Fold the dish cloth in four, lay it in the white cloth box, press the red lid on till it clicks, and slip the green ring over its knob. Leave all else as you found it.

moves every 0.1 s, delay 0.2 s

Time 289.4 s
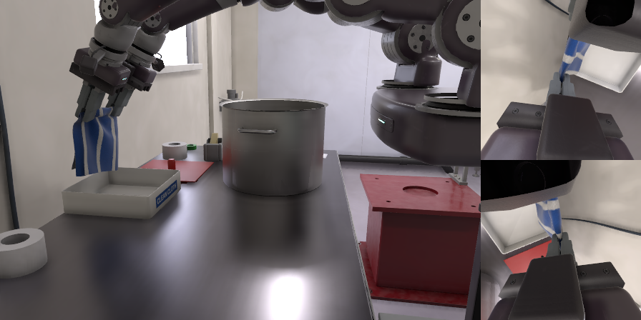C514 R428531475450587499414451518007e524464477 L423532448454587518587548488007e512463413

R512529497500499499500 L512530497499500496500
R519524497500499497500 L519524496499500496500
R522523497500500496500 L522523496498500496500
R523526496500500494500 L522525496498500495500
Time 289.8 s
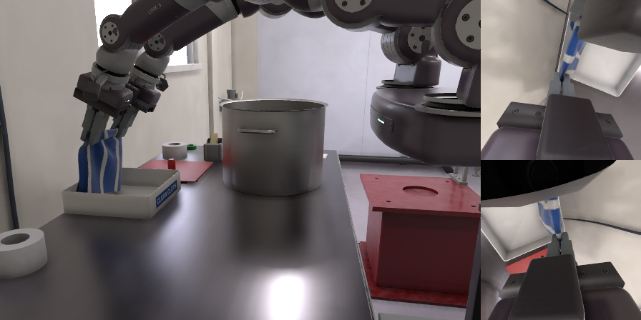C514 R430544474451587499414452517007e523468476 L425545447459590517589543487007e510469414

R522529496500500493500 L521529496498500495500
R520530497500500493500 L519530496498500495500
R519529497500500492500 L519529496498500494500
R519526497500500492500 L519526496498500494500
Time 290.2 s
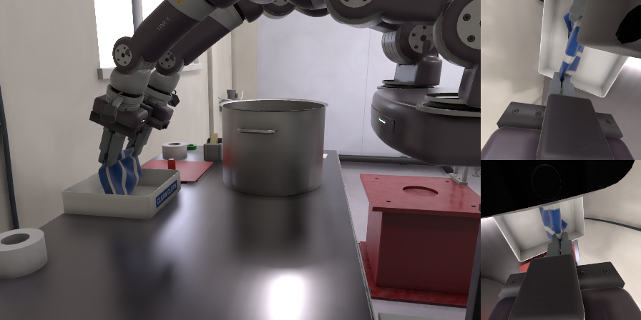C514 R438553473457590498411458517007e524469476 L433554446464592515592538486007e511469414

R519523497500500491500 L519524496497500493500
R518521497500500491500 L517522497497500493500
R515518497500500492500 L515519497498500494500
R512515498500500494500 L512514498498500495500
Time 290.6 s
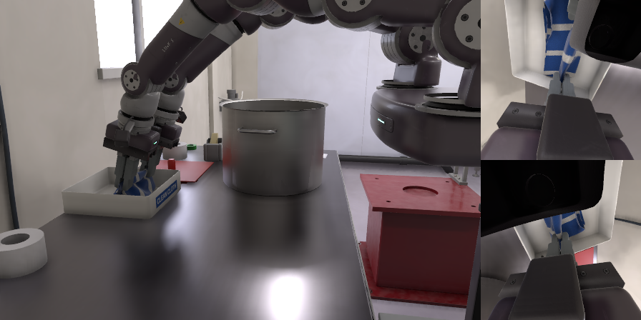C514 R447567472470595499406471517007e522475475 L442568444474596511595528485007e510473416

R508508498500500496500 L508508499
R504502499 L504502499
hold
hold
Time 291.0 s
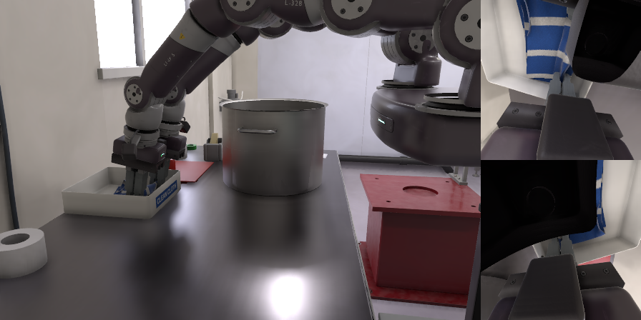C514 R451574471479598499403480517007e521479474 L447575444481598508597520484007e510477417

R497492501500500503500 L497493501501500502500
R492484502500500505500 L492485502501500504500
R485474503500500508500 L486474502502499506500
R479467503501500511500 L480466503504499508500
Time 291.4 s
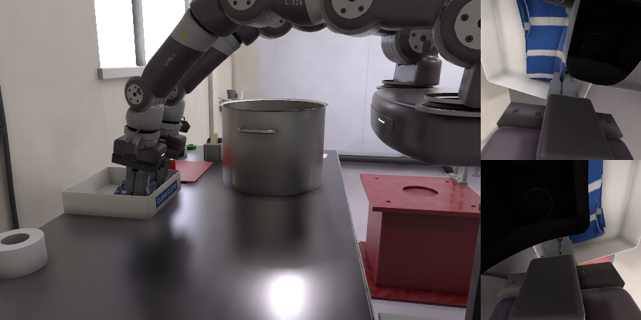C514 R451573471478598499404479517007e521479474 L446574444480598509596521484007e510477416

R475463504501499513500 L476462504504499510500
R473463505501499513500 L475463504504499510500
R472464506501498512500 L474464505505498510500
R471467505501498512500 L473466505505498509500
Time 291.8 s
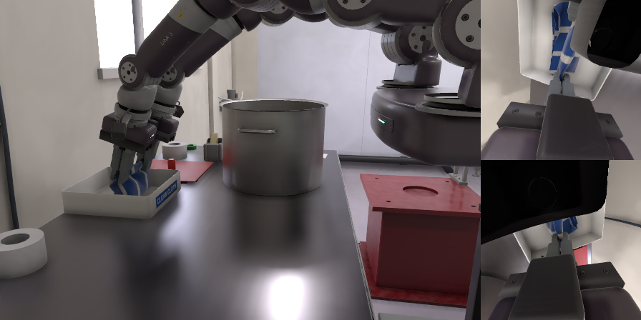C514 R442560472464593499408464516007e523472475 L438561445469594513593533486007e511470415

R473472505501499510500 L475471504504498508500
R475478504501499507500 L478478503502498506500
R481485503501499504500 L482485503501499503500
R486491503 L486492503
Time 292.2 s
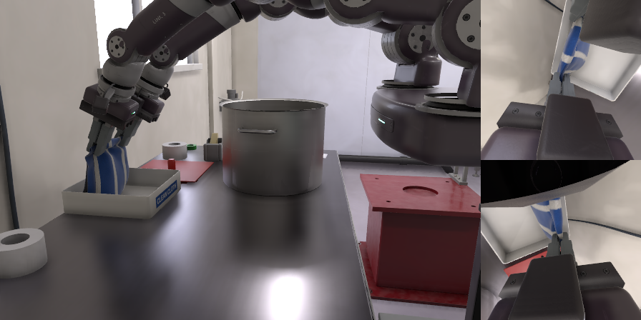C514 R429546474449586499415449513007e523470476 L426547447456588518589545491007e511468414

R493496502 L493495501
R499498500500500501500 L499498500
hold
L503499499500500501500
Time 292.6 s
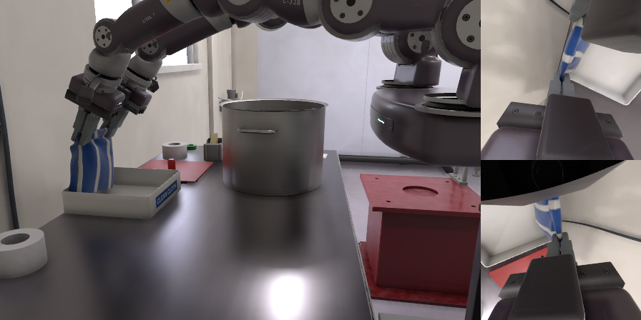C514 R422542476446584499416447512007e521475477 L419543448454587518588547492007e509476414

hold
hold
hold
hold
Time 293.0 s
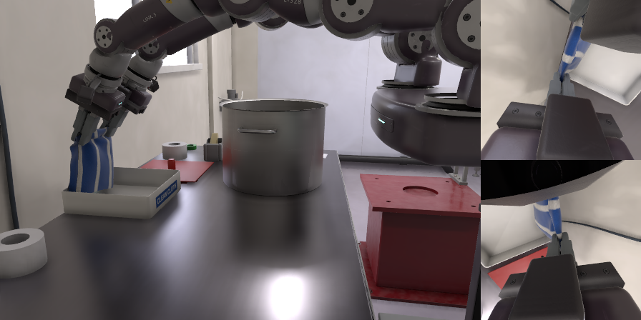C514 R422542476446584499417446512007e521475477 L419543448454587518587548492007e509475414

hold
hold
hold
hold
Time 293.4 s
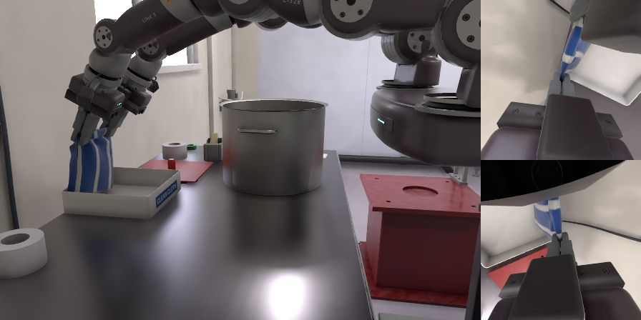C514 R422542476446584499417446512007e521475477 L419543448454587518587548492007e509475414

hold
hold
hold
R502499500
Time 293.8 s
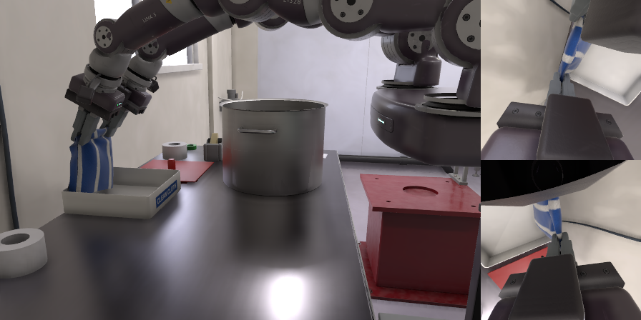C514 R422542476446584499417446512007e521475477 L419543448454587518587548492007e509475414

hold
hold
R504505499 L504504499
R507512499499501499500 L506511499499501499500
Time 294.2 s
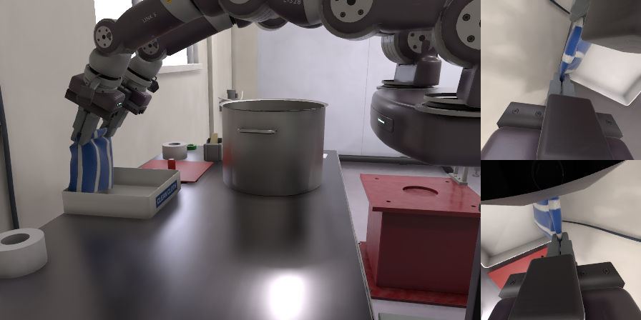C514 R422542476446584499417446512007e521475477 L419543448454587518587548492007e509475414

R510516498499502497500 L509516498499502498500
R512519498499502496500 L511519498499501498500
R516521497499501495500 L514520497498501496500
R520522497499501494500 L519521496497501495500
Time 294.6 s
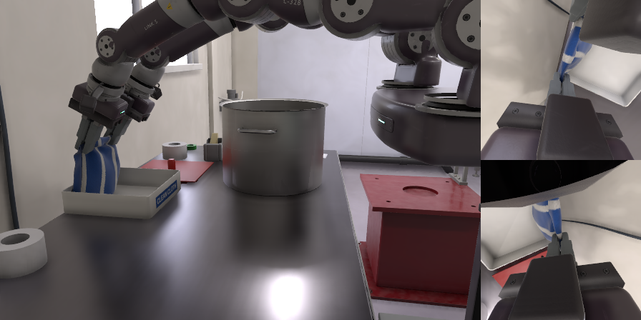C514 R425548475448585499415449514007e521476477 L421549448456588518588546491007e509476414

R523522496500501492500 L522522496497501494500
R525521496500500491500 L524522496497501493500
R526521496499501491500 L524521495497501493500
R525519496499501491500 L524520495497501493500
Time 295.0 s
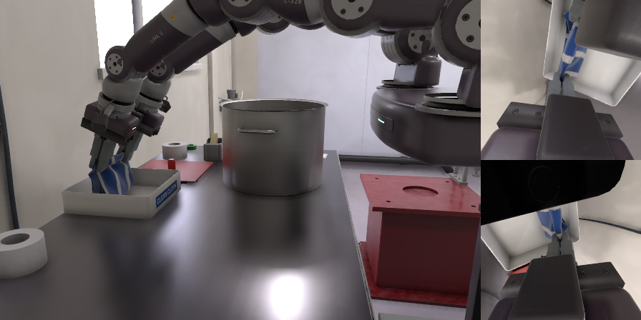C514 R433558474457590499411458516007e521477476 L429559447463592515591539487007e509476415

R523517496500501491500 L523518496497501493500
R523516496500501491500 L522517496497501493500
R523515496500500491500 L522516496497500493500
R522514496500500492500 L521514496497500493500
